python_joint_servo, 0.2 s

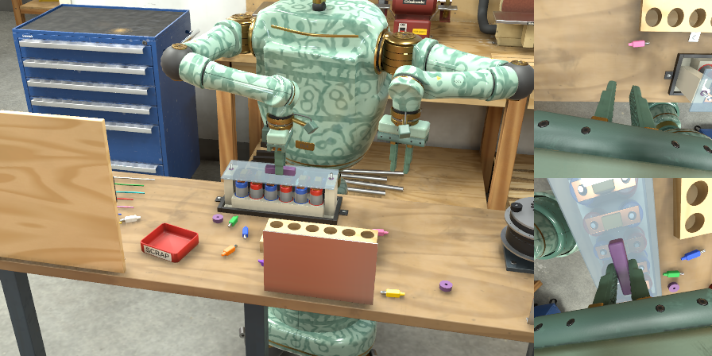R joints 99 10 -98 106 -120 98 -36, 372 20 119, 0 0 -100, 98 21 0, 18. L joints 95 78 -83 132 132 -115 -88, 347 326 176, 0 0 -100, 0 -100 0, 21. Torso joints 341. Base. Camera 1737 624 917, -79 -37 -49, -42 91 -1
right.servo_j([1.726, 0.172, -1.715, 1.858, -2.102, 1.718, -0.628])
right.gripper.move(0.018)
left.servo_j([1.661, 1.363, -1.453, 2.303, 2.299, -2.014, -1.531])
left.gripper.move(0.021)
torso.move(0.341)
base.move(0.000, 0.000, 0.000)

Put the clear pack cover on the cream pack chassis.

right.servo_j([1.723, 0.172, -1.717, 1.860, -2.104, 1.716, -0.625])
right.gripper.move(0.028)
